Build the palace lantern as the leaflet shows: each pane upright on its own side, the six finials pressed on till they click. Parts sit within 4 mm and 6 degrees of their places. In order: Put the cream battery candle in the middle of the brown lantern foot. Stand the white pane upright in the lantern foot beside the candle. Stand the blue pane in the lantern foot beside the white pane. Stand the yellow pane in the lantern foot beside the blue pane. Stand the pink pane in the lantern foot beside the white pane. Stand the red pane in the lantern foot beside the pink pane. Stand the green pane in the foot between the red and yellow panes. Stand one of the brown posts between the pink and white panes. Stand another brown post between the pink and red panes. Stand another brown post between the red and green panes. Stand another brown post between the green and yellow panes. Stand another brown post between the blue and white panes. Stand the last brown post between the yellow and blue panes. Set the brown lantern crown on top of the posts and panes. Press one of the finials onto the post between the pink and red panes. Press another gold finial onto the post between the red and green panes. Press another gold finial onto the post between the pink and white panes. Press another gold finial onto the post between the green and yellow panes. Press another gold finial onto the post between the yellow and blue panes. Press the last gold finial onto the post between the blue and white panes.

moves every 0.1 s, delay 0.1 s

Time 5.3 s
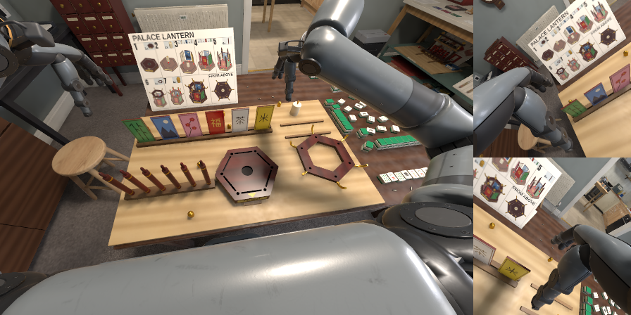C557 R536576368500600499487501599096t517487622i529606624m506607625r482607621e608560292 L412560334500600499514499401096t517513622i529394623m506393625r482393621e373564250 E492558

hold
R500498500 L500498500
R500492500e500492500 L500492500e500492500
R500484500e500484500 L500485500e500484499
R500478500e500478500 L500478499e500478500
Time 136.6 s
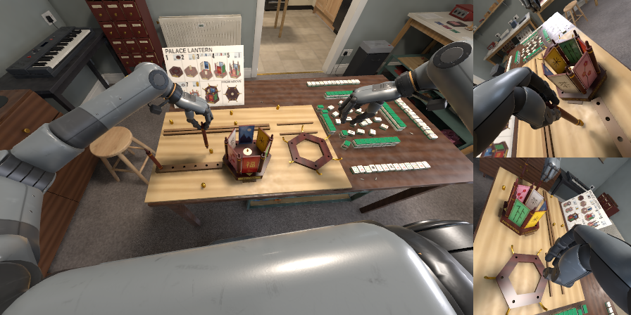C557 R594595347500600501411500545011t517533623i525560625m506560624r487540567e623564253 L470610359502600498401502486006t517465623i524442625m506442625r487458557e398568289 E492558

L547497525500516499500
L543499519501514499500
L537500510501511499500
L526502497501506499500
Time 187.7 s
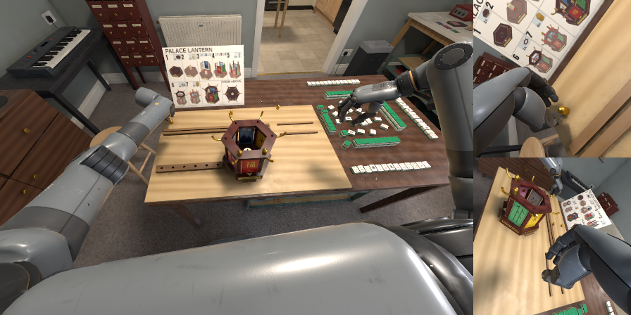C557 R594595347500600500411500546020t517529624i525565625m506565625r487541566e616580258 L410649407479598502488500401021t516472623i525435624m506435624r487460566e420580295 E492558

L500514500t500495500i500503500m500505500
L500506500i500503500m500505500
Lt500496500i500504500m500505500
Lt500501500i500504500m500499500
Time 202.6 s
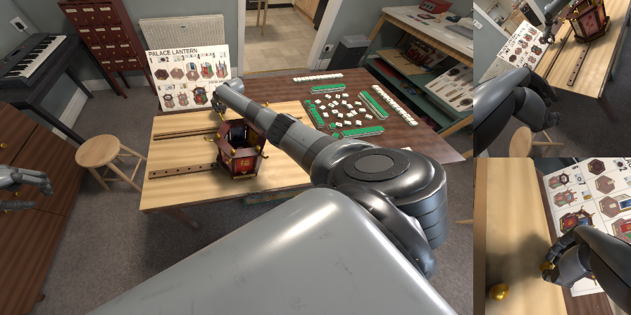C557 R478652424512598518416500554013t517532624i525561626m506561625r487541566e533586327 L374595282500600500453500411020t516471623i525435624m506435625r487460566e392594195 E473558

Rt500500499i500498499m500494500
Rm500494499
Rt501508498i499493498m500498498 L500500501
Rt502514497i499491498m500498498r500500498
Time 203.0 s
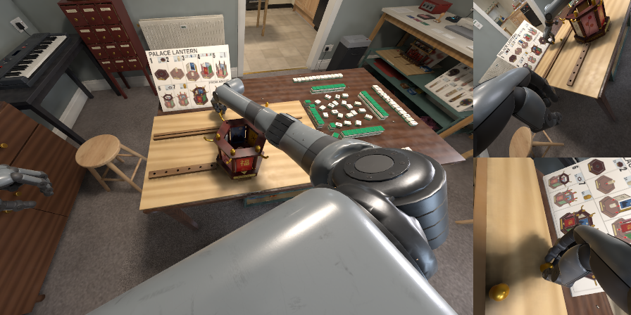C557 R478652424511598518416500554011t516530624i525559625m506556625r487541566e533586327 L374595282500600500453500411020t516471623i525435624m506435625r487460566e392594195 E473558

R500500500t502519495i499490497m500496497r500500497
R500495500i499490497
R500489500r500500497
R500484501r500500497
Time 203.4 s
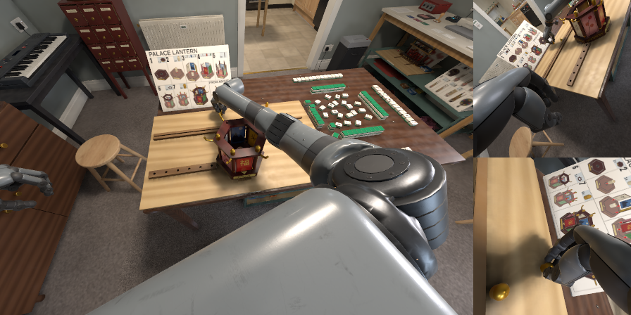C557 R478651423512598518416500554008t516533624i525559626m506557624r487541564e534586327 L374595282500600500453500411020t516471623i525435624m506435625r487460566e392594195 E473558

R501483500
R500488500i499489496r500500497
hold
hold
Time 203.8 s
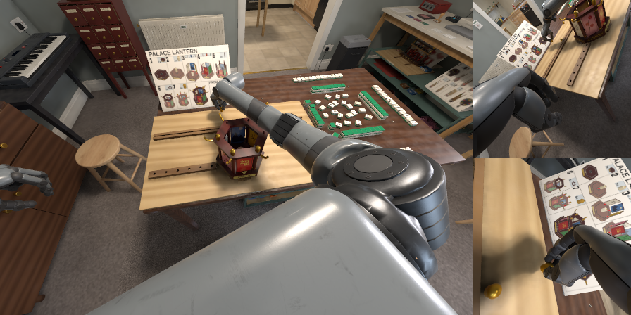C557 R478646424512598518416500554008t516533624i524558626m506557624r487541560e536586327 L374595282500600500453500411020t516471623i525435624m506435625r487460566e391594195 E473558

R500500500t503516495r500501498
R501498498
R506490491500499500500
R512481483500498500500r500501499
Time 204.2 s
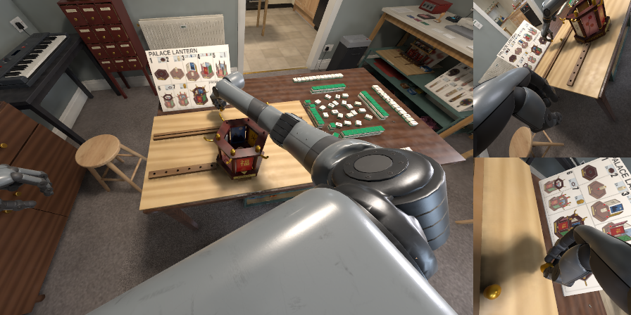C557 R478645423511598518416500554008t516533624i524558626m506557624r487542558e540587326 L374595282500600500453500411020t516471623i525435624m506435625r487460566e392594195 E473558

R518473476500497500500
R522468470499497501500
R523466468499497501500
R522465468499496500500
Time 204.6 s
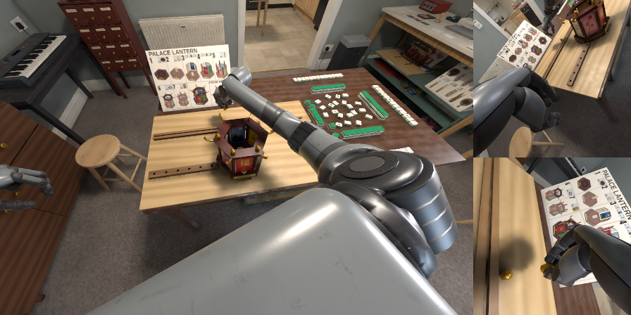C557 R486633412510598518414499551008t516533624i524558626m506557624r486543557e557592321 L374595282500600500453500411020t516471623i525435624m506435625r487460566e391594195 E473558

R522465468499496500500
R522465468499496500500
R522465468499496500500
R523464468499496500500
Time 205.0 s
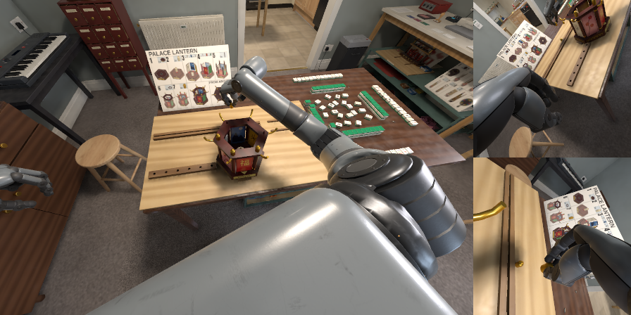C557 R495618399508598519411499546008t516533624i524558626m506557624r486543557e572591316 L374595282500600500453500411020t516471623i525435624m506435625r487460566e392594195 E473558

R523465468499497500500
R524467468499497500500
R529472469499496500500
R535478470499496500500t504516495
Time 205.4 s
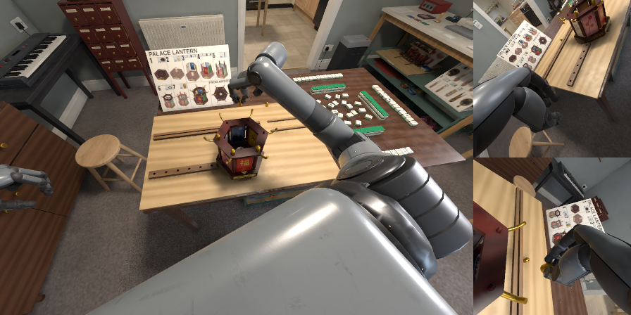C557 R505603385507598520409498542008t516533624i524558626m506557624r486543557e585589309 L374595282500600500453500411020t516471623i525435624m506435625r487460566e392594195 E473558

R541487472499496500500
R542495471499496499500
R534499464499496499500
R522500457499496500500
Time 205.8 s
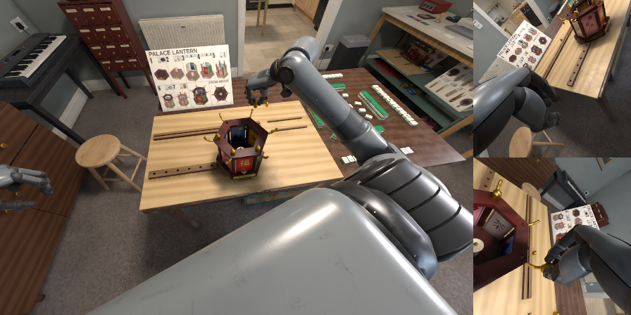C557 R521598372506598520407498536008t516533624i524558626m506557624r486543557e597588294 L374595282500600500453500411020t516471623i525435624m506435625r487460566e391594195 E473558

R509502453499496500500
R501504455499497500500
R498506470499498500500
R499509487e504498489
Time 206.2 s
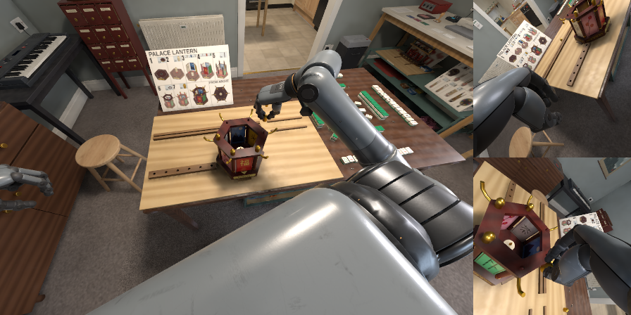C557 R525599353504598520405498532008t516533624i524558626m506557624r486543557e601591280 L374595282500600500453500411020t516471623i525435624m506435625r487460566e392594195 E473558

R504510499500501499500e524466493
R504511500500501499500e543421497
R498509495499499500500e536413503
R495505494498498501500e515452504
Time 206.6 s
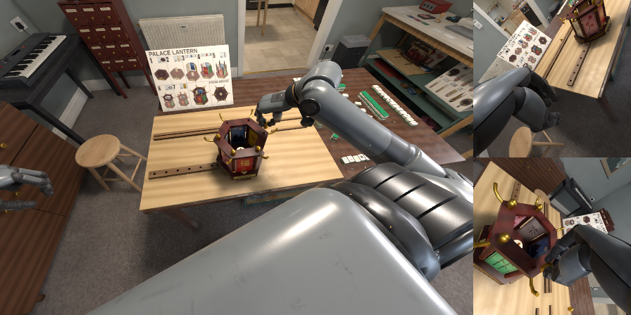C557 R525604352506598520405499532008t516533624i524558626m506557624r486543557e613567279 L374595282500600500453500411020t516471623i525435624m506435625r487460566e391594195 E473558

Re503486502
hold
hold
hold
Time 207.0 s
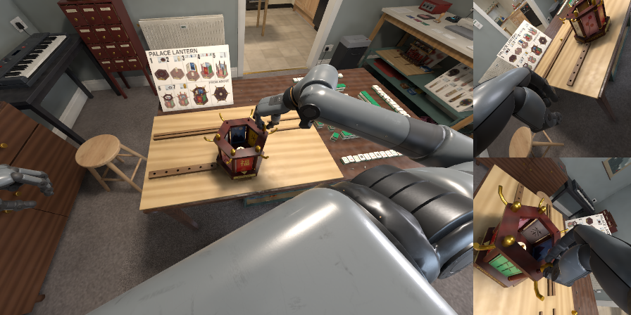C557 R524604351505598518405499531008t516533624i524558626m506557624r486543557e614563280 L374595282500600500453500411020t516471623i525435624m506435625r487460566e392594195 E473558

hold
Re501496500
R500500500e502492500
hold
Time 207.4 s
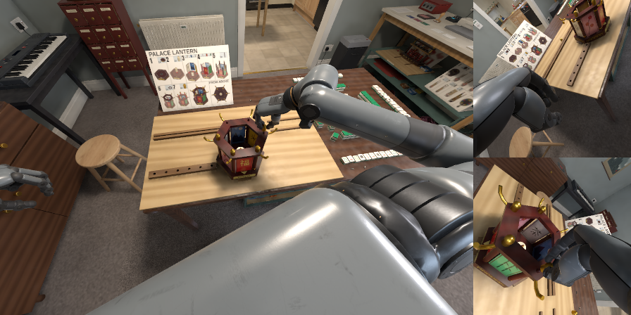C557 R524604351504598519405498531008t516533624i524558626m506557624r486543557e615561280 L374595282500600500453500411020t516471623i525435624m506435625r487460566e392594195 E473558

hold
hold
R500502500501500500500e503491498
R501505499e503485498
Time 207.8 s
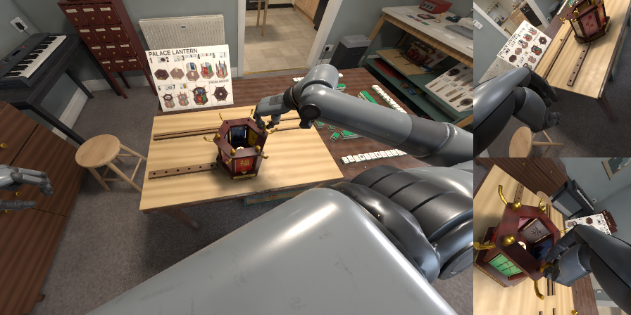C557 R524604351504598519405498531008t516533624i524558626m506557624r486543557e615559280 L374595282500600500454500411020t516471623i525435624m506435625r487460566e391594195 E473558

R501506499501500500500e502487499
R500505500e501497499
R500505500
R500505500
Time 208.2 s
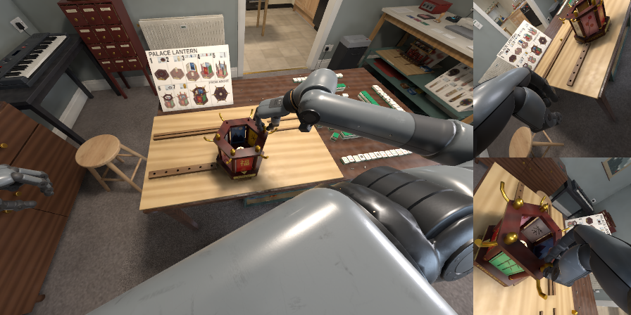C557 R525607351504598520405498531008t516533624i524558626m506557624r486543557e615557280 L374595282500600500453500411020t516471623i525435624m506435625r487460566e392594195 E473558

R500504500
hold
hold
R500503500t503519494i499488496m500494498
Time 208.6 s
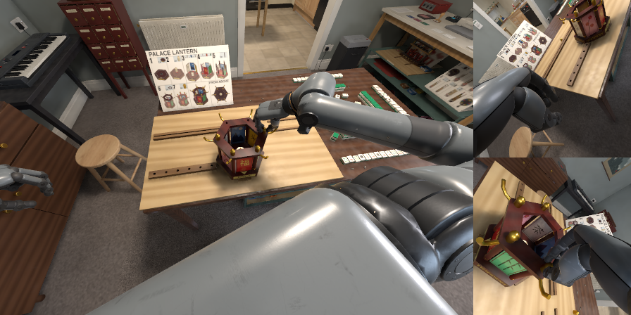C557 R525608351504598520405498531008t516533624i524558626m506557624r486543557e615557280 L374595282500600500453500411020t516471623i525435624m506435625r487460566e392594195 E473558

R500507500t505529488i499483493m500489495
R500508500t506535484i498479491m500486493
R501510500
R502512500
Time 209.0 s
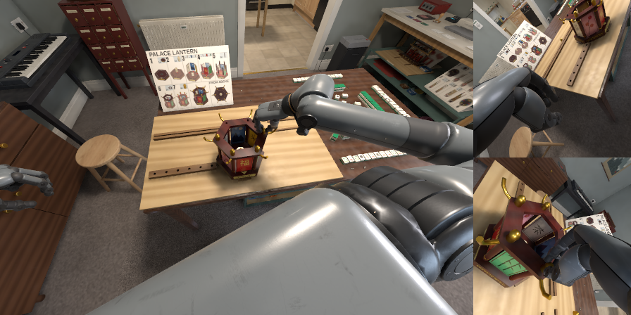C557 R524609351504598521405497531006t516535624i524558626m506557625r486543557e615557281 L374595283500600501453501411020t516471623i525435624m506435625r487460566e392594195 E473558

R502514500
Rt505534484m500485491
hold
R503509501
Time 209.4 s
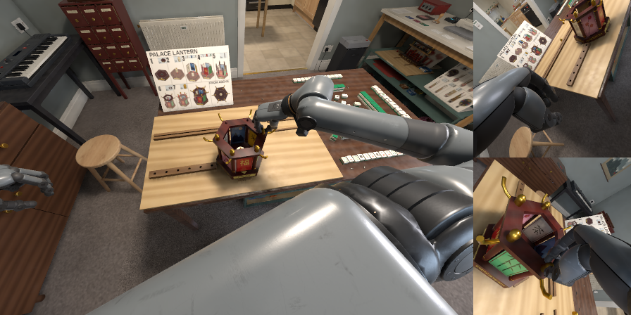C557 R524609351504597522405497531006t515535623i524558626m506557624r486543557e615557281 L374595283500600501453501411020t516471623i525435624m506435625r487460566e392594196 E473558

R503503500
R502499501
R501496501
R501495500
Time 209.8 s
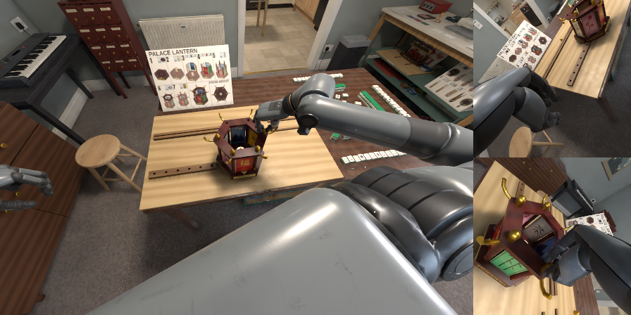C557 R525608350504598520405498531006t514535623i524557625m506558625r486543557e615557279 L374595282500600500454500411020t516471623i525435624m506435625r487460566e392594195 E473558

hold
hold
hold
R500502501t505526489i499485494m500488494
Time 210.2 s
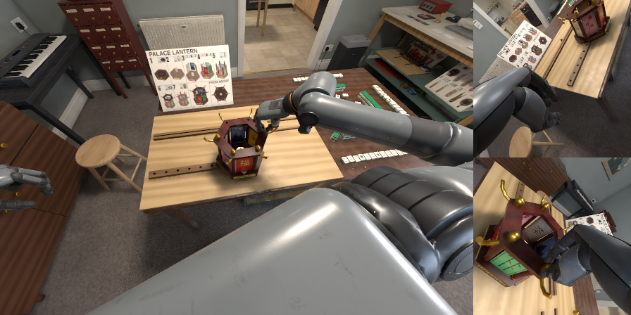C557 R525608350504598520405498531006t514535623i524557625m506558625r486543557e615557279 L374595282500600500453500411020t516471623i525435624m506435625r487460566e392594195 E473558

R500504500t502509497i500495498m500496498
Rt500499500i500501500m500501500
Rt500499500i500501500
Rt500499500i500501500m500502500
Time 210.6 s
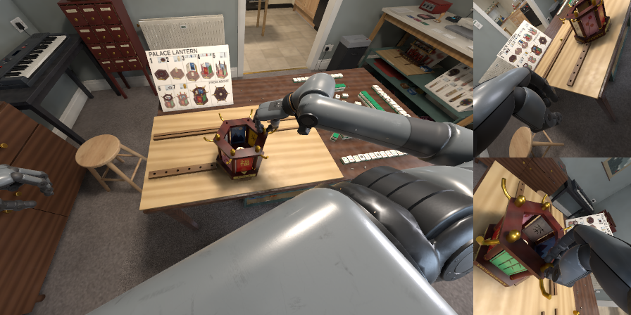C557 R525609351504598520405498531010t514532624i525559626m506559625r486543557e615557280 L374595282500600500453500411020t516471623i525435624m506435625r487460566e392594195 E473558

R500499500t500498500i500502500m500503500
R500493500t501495500i501507500m500506500r500499501e500496501
R500487500t502495500i501508499m500507500r500499505e502487500
R500483500t502497500i500504499m500503500r500499505e502473502
R500484500t501500500r500499506e501466502 Le500501500
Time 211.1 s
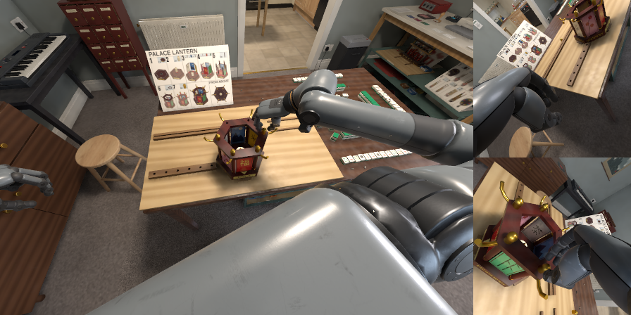C557 R525605351504598520405498531021t516528624i525566625m506566625r487541560e616552280 L374595282500600500453500411020t516471623i525435624m506435625r487460566e392594195 E473558

R499490499t501501500r500499505e499478502
Rr500499504e501492500
hold
hold
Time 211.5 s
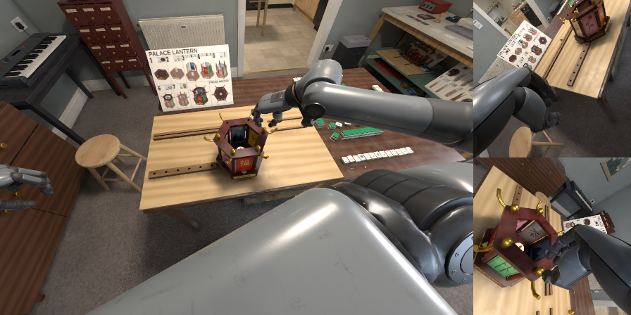C557 R525602350504598520405498531021t517528624i525566625m506565625r487540566e616546280 L374595282500600500453500411020t516471623i525435624m506435625r487460566e392594195 E473558

hold
hold
hold
R499500500
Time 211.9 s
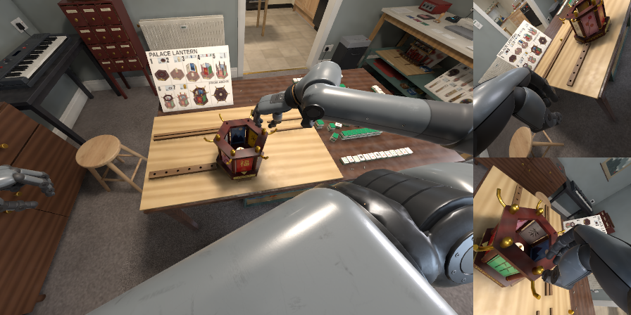C557 R525602350504598520405498531021t517528624i525566625m506565625r487540566e616546280 L374596282500600500453500411020t516471623i525435624m506435625r487460566e392594195 E473558

hold
hold
hold
R501500501
R503500506500501500500
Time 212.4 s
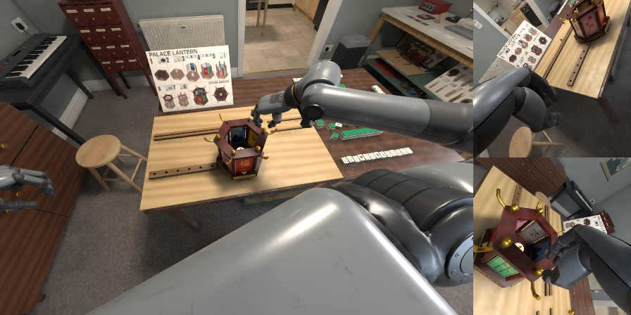C557 R525602351504598520405498531021t517528624i525566625m506565625r487540566e616546281 L374596282500600500453500411020t516471623i525435624m506435625r487460566e392594195 E473558

R507499513501504501500
R512498522502507502500e500510500
R517497531502510503500e499516502
R522497539503512504500e498519503
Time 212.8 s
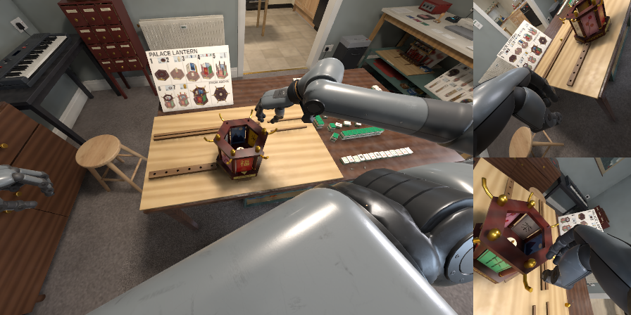C557 R529600360504598522408495540021t517528624i525566625m506565625r487540566e616549281 L374595282500600500454500411020t516471623i525435624m506435625r487460566e392594195 E473558

R527499545503514504500e497519505
R531501548502516504500e496521507
R535504551502518505500e494525509
R537508552501519506500e492528511
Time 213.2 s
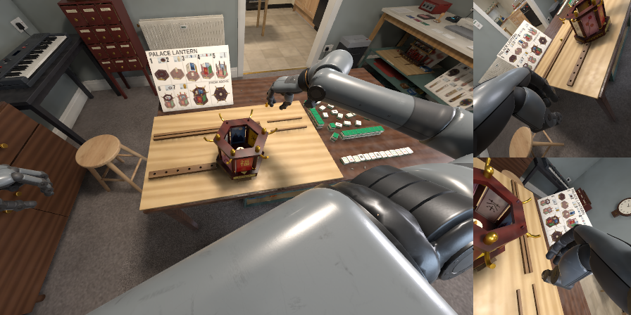C557 R543601380503597524421488560020t517528624i525566625m506565625r487540566e614558284 L374595282500600500454500411020t516471623i525435624m506435625r487460566e392594195 E473558

R536514552500519506500e489529514
R534520550499519505500e486531517
R530526548498519505500e482530521
R523531545497518505500e478529524
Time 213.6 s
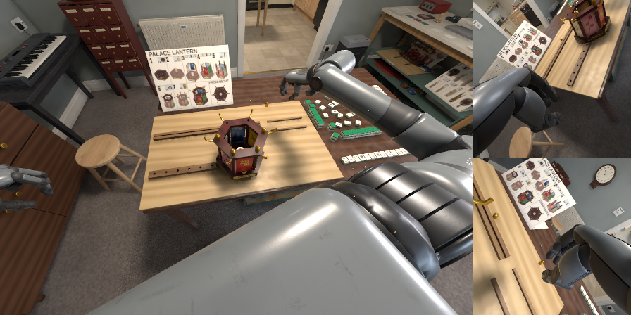C557 R557609401501598520442484580020t517528624i525566625m506565625r487540566e608570292 L374595282500600500454500411020t516471623i525435624m506435625r487460566e391594195 E473558

R515534543497516503500e474526527
R508536540496515502500e471524529
R500535536495513501500
R492533533495511499500
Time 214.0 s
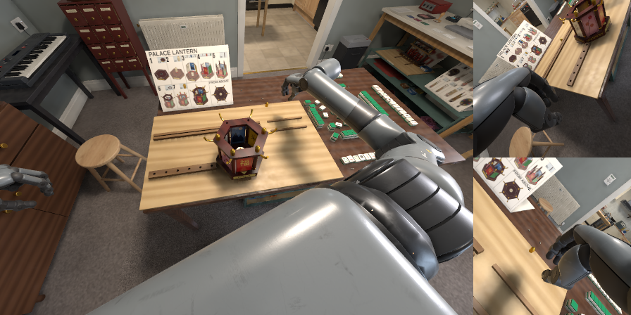C557 R561625418501599512461489591020t517528624i525566625m506565625r487540566e596580304 L374595282500600500454500411020t516471623i525435624m506435625r487460566e391594195 E473558

R486528531496509498500
R481523528497508496500e463505529
R479517525498507495500e465500528
R480511523498506495500e466497525
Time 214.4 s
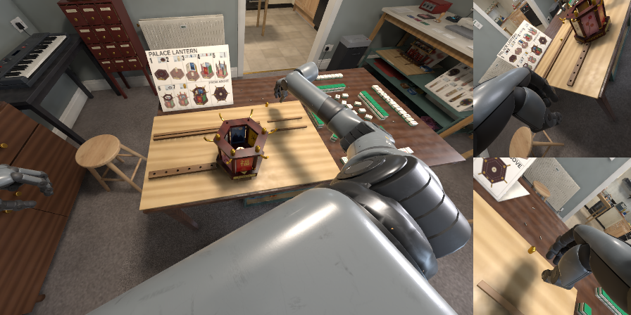C557 R554635430506600506472496596020t517528624i525566625m506565625r487540566e580582317 L374595282500600500453500411020t516471623i525435624m506435625r487460566e392594195 E473558

R481505521499504494500e467496522
R482500519500503494500e470494519
R484497516501503494500e474493516
R487495513501503495500e478493512
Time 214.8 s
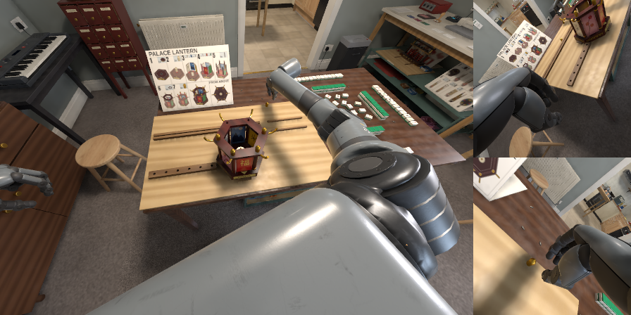C557 R547636438515599504477500597020t517528624i525566625m506565625r487540566e567580326 L374595282500600500454500411020t516471623i525435624m506435625r487460566e392594195 E473558

R490494510501502495500e482493509
R492495507501501496500e487495507
R496496505
R498498502
